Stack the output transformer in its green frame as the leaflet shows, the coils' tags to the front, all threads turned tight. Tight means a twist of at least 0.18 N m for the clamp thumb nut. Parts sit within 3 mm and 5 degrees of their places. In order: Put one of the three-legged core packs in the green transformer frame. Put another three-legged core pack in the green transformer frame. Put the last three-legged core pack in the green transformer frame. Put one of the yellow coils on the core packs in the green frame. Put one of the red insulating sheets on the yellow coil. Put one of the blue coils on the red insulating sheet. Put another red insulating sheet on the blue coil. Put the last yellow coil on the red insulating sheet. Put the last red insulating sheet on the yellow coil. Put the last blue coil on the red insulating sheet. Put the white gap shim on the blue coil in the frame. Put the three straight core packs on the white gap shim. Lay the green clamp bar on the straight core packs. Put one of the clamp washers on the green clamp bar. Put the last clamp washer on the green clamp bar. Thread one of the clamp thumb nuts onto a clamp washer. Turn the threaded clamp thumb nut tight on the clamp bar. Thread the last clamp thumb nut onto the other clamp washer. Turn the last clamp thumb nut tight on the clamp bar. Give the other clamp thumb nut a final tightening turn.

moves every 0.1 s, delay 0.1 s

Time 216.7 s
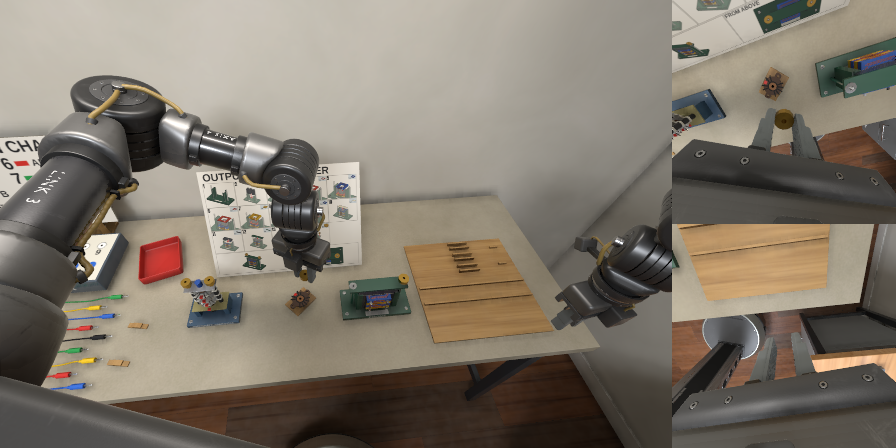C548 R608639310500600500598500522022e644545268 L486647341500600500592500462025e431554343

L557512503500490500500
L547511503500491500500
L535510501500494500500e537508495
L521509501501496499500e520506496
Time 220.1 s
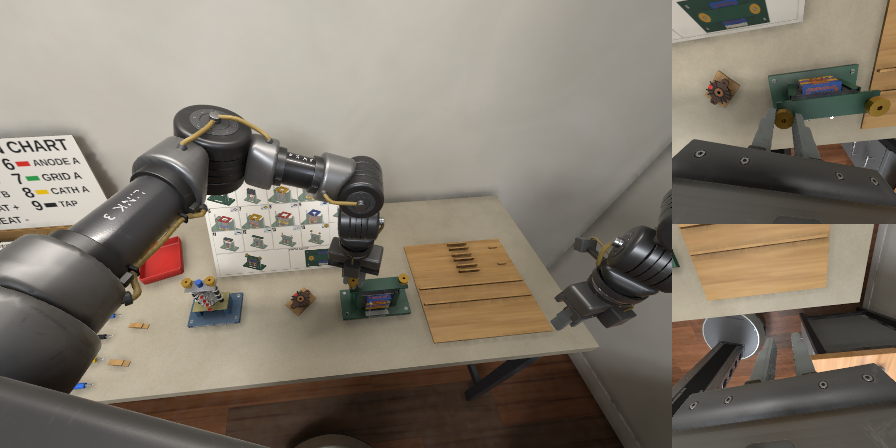C548 R608639310500600500598500522022e644545269 L507655343500600499597500474025e453561342

L500502502500500500500
hold
L499502501
hold
L499502500
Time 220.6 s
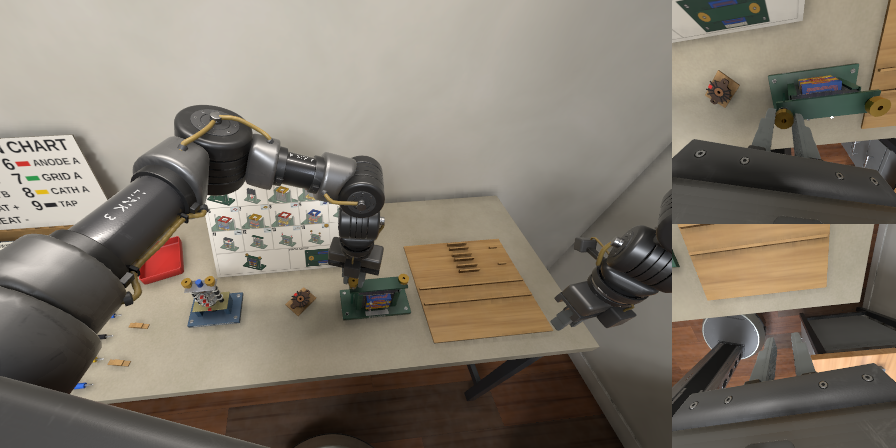C548 R608639310500600500598500522022e644545269 L507655343500600499597500474025e452562342

L500502500
L501502501
L501501502
L500502501
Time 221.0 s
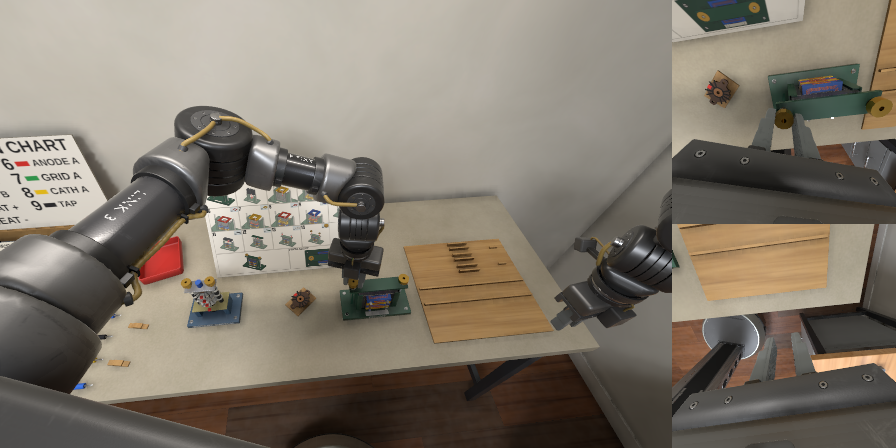C548 R608639310500600500598500522022e644545268 L507656342500600499597500474025e453562341

L500504501
L500503502
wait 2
L500498502
L500494502
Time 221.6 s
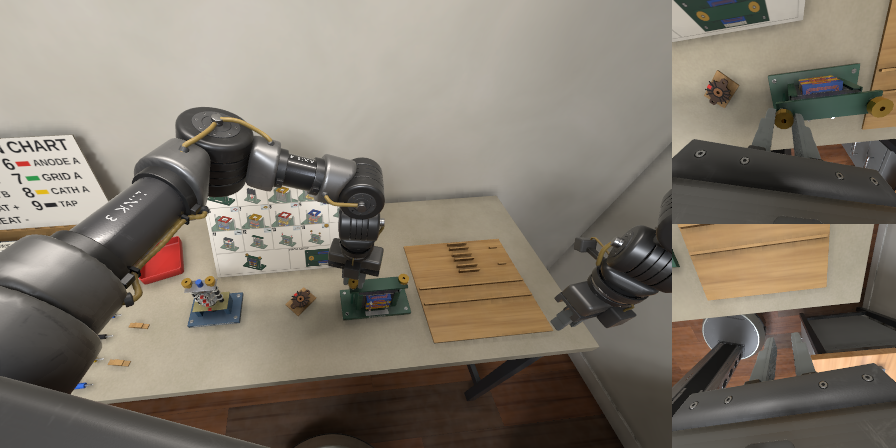C548 R608639310500600500598500522022e644545269 L507656343500600499597500474025e453562342

L500493502
hold
hold
hold
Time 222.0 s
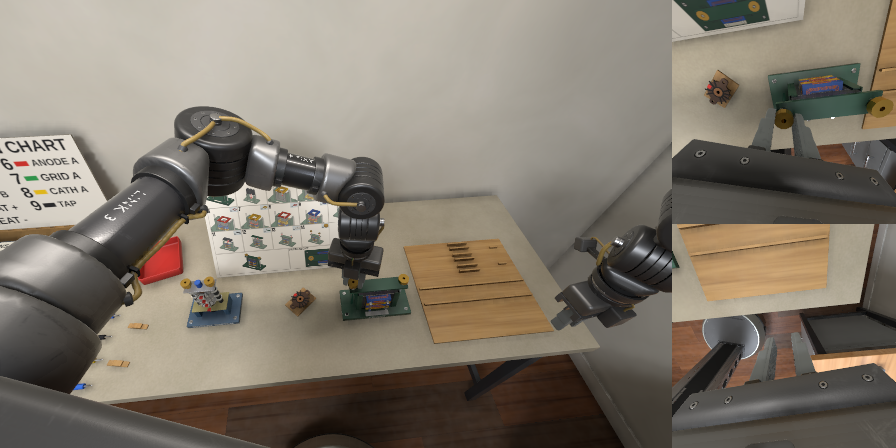C548 R608639310500600500598500522022e644545268 L507655342500600499597500474025e452561341

L499499500
L500501500
L500502500
L500503500
